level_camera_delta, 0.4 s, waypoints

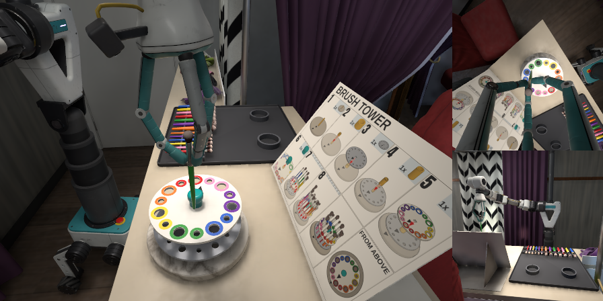R -46 204 289, 7 100 -2, -44 5 90, 5, tips 0 -5 199, 14 8 199, -4 3 199. Base. Camera 466, 0 56 83, 100 0 0

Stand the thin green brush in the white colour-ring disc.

R500585498500500498495t500504499i497498499m505496498 B500500500
